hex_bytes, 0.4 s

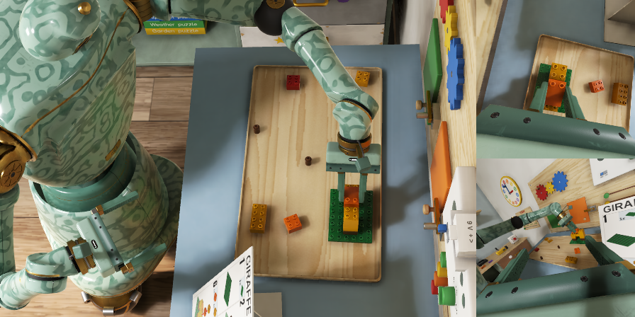R -313 1377 638, 87 7 49, 47 17 -86, 110. L 94 1543 759, -5 88 -48, -99 0 11, 31. Base. Camera 2356, -8 87 49, 100 10 0

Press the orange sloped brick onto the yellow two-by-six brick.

8008008008008008000007F67F7854800800800CF9800800800
